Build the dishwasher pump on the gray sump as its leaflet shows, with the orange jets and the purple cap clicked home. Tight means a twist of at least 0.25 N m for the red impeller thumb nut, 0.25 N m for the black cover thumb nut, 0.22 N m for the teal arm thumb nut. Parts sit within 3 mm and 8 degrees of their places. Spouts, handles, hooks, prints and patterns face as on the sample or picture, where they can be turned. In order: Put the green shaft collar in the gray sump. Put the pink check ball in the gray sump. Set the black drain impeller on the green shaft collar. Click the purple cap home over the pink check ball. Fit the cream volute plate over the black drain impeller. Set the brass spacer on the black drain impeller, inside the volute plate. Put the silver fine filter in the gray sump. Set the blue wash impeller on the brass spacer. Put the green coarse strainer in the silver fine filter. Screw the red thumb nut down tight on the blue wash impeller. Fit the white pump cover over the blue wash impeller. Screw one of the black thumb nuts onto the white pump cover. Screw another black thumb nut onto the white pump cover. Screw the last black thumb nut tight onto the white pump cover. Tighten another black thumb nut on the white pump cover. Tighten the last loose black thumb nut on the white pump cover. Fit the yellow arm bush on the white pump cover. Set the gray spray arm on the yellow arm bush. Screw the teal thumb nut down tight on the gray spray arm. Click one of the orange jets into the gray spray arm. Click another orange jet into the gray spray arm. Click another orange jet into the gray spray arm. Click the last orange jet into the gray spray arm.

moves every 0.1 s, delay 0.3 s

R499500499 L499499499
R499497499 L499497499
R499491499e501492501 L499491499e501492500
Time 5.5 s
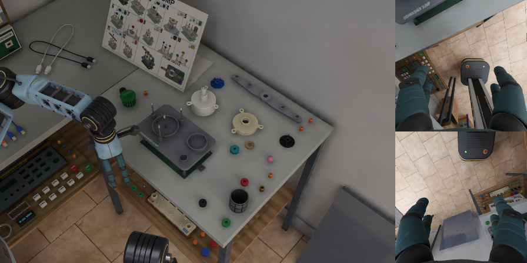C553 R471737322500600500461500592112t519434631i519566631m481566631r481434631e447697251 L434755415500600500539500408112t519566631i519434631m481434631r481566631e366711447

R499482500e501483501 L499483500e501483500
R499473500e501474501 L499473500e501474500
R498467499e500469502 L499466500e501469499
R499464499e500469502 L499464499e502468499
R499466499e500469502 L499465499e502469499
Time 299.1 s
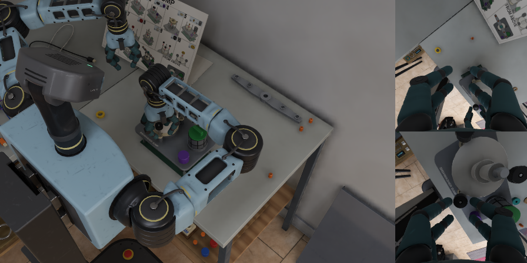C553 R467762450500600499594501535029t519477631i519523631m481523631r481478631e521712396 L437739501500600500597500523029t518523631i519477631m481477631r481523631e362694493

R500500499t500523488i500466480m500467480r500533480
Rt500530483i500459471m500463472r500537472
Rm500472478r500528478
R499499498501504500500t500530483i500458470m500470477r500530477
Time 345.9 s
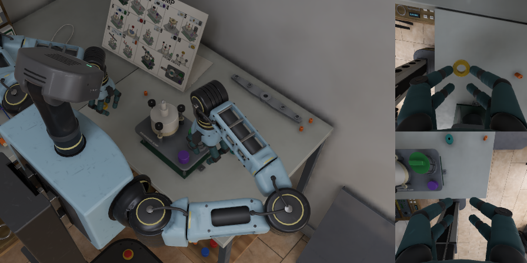C553 R502739414500600500572500431029t518478631i519523631m481523631r481477631e540701350 L419781490500600500561500579028t519522631i519478631m481480630r481518630e345708485

L541445476499515500500
L543445476499516500500
L544446475499516500500
L546448474499517500500
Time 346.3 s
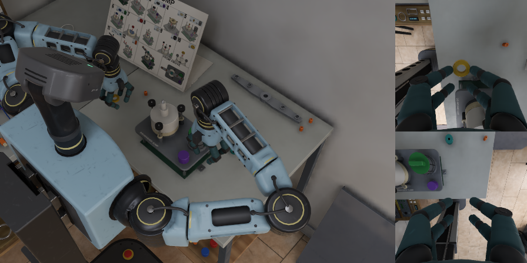C553 R502739414500600500572500431029t518478631i519523631m481523631r481477631e540701350 L432763484500600501573499568028t519522631i519478631m481480630r481518630e356700492

L547452473500517500500
L549461472500518500500
L550472472500518499500
L550486471499518499500
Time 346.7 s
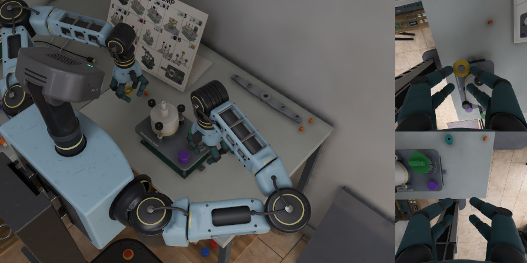C553 R502739414500600500572500431029t518478631i519523631m481523631r481477631e540701350 L446747476500600500584500554028t519522631i519478631m481480630r481518630e372691495

L548498473499517499500
L540507478499514499500
L529511484500510499500
L516510490500506499500
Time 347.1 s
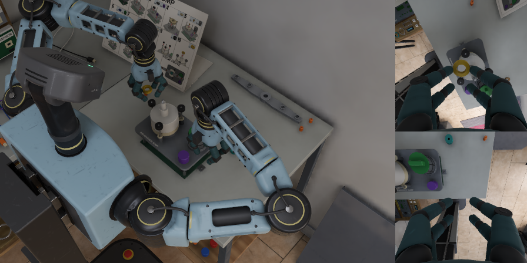C553 R502739414500600500572500431029t518478631i519523631m481523631r481477631e540701350 L462740467499600500593501536028t519522631i519478631m481480630r481518630e391685495

hold
hold
hold
hold
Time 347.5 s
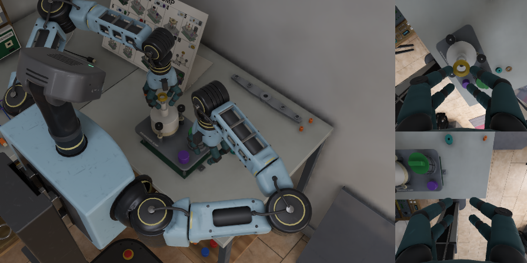C553 R502739414500600500572500431029t518478631i519523631m481523631r481477631e540701350 L470743463499600500596501528028t519522631i519478631m481480630r481518630e399686494

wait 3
L498500500
hold
L498500500
L498500500
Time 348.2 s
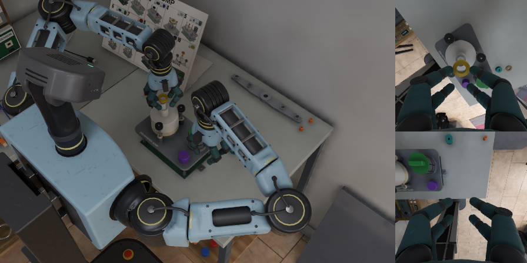C553 R502739414500600500572500431029t518478631i519523631m481523631r481477631e540701350 L470744463500600500596500528028t519522631i519478631m481480630r481518630e399686494

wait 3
L499501499
L499503500
L499505500
L498506500
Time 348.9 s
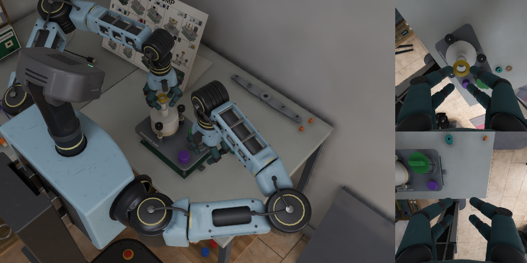C553 R502739414500600500572500431029t518478631i519523631m481523631r481477631e540701350 L469744463500600500596500528028t519522631i519478631m481480630r481518630e399686494

L498507500
L499507499
L499507499
L499507499
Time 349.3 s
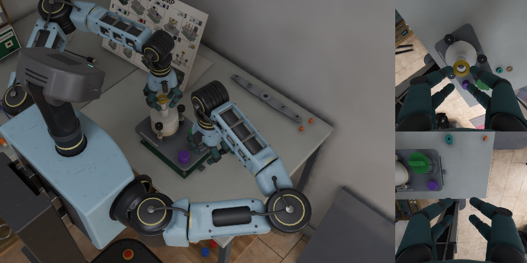C553 R502739414500600500572500431029t518478631i519523631m481523631r481477631e540701350 L469746464500600500596500528028t519522631i519478631m481480630r481518630e399687494

L499507499
L499507500
L499507500
L499507499
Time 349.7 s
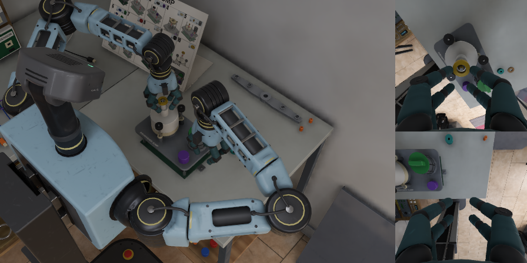C553 R502739414500600500572500431029t518478631i519523631m481523631r481477631e540701350 L469748464500600500596500528028t519522631i519478631m481480630r481518630e399688494

L499507499
L499507499
L499507500
L499507500
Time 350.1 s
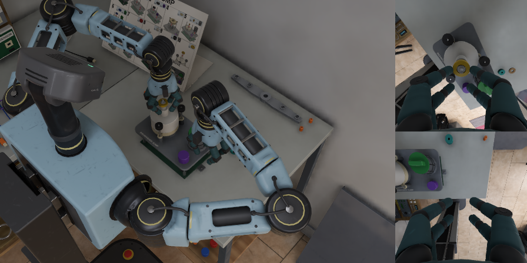C553 R502739414500600500572500431029t518478631i519523631m481523631r481477631e540701350 L469750464500600500596500528028t519522631i519478631m481480630r481518630e400689495

L499507499
L499507499
L499506499t500499500i500501500
Lt499500500i500501500
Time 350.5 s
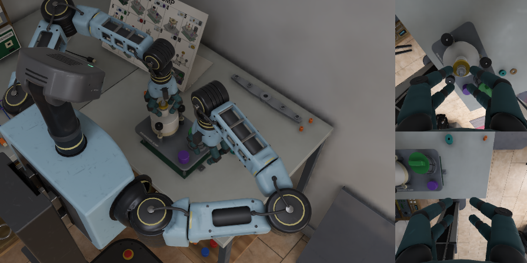C553 R502739414500600500572500431029t518478631i519523631m481523631r481477631e540701350 L469753464500600500596500528028t519522631i519478631m481480630r481518630e400690495

Lt500502500i500498500m500498500r500502500
Lt500503500i500497500m500497500r500504500
hold
Li500498500m500497500r500505500
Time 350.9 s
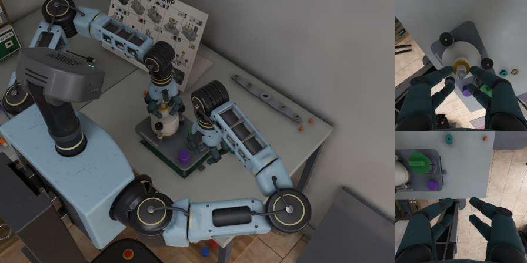C553 R502739414500600500572500431029t518478631i519523631m481523631r481477631e540701350 L469754464500600500596500528029t518523631i519478631m481480630r481519630e400691495

Lt500501500i500498500m500497501r500504501
hold
Lm500498501r500502501
hold
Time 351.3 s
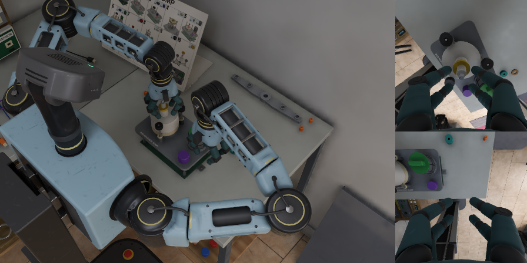C553 R502739414500600500572500431029t518478631i519523631m481523631r481477631e540701350 L469754464500600500596500528035t519526631i519475631m481476630r481524630e400691495

Lr500501500
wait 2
R507498501500496500500 L499491499
R516500504500491500500t500493500i500506500m500506500r500494500 L498481500e497490498
R530510507500484500500t500491500i500509500m500509500r500492500 L496467502500503500500
R540523509500479500500 L492459506500507500500
R549534511500474500500i500504500 L482464516500519500500
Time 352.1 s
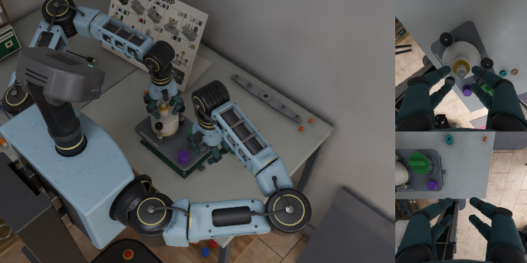C553 R504739414500600500574500433031t518476631i519524631m481524631r481476631e540701349 L469752464500600500596500528036t519526631i519474631m481474631r481526631e400690495

R554540512501472499500r500498500 L470475527500530500500
R556543514501470499500 L461487535500539500500
R557544514501470499500 L456493539500543500500
R557544514501470499500 L454496540500544500500
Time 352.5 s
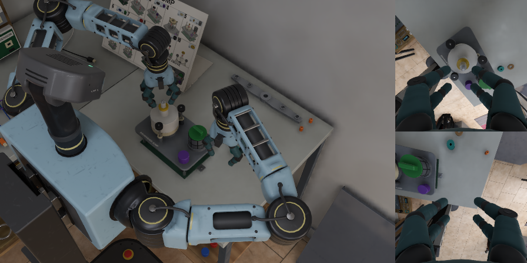C553 R518747417499600500589501454045t518469631i519531631m481531631r481470631e540706346 L465741468501600500599499512036t519526631i519474631m481474631r481526631e393687495

R557544513501470499500 L455498539501544501500
R558544513501470498500 L458498536501541501500e456511495
R558544513501470498500 L463499532501537501500
R558544513501470498500 L471499526501529501500
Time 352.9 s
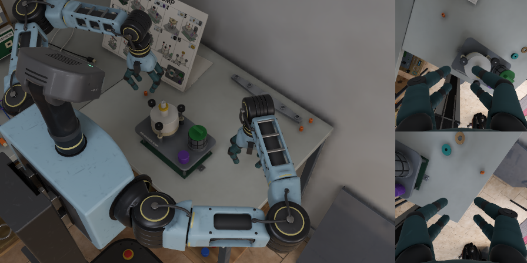C553 R533759422498600500598502481046t518469631i519531631m481531631r481469631e540710345 L453739479501600499596499472036t519526631i519474631m481474631r481526631e380690496

R557544513501470499500 L479499519500521501500
R554542512501471499500 L487499511500513501500
R550539511501474499500
R540530509501479498500
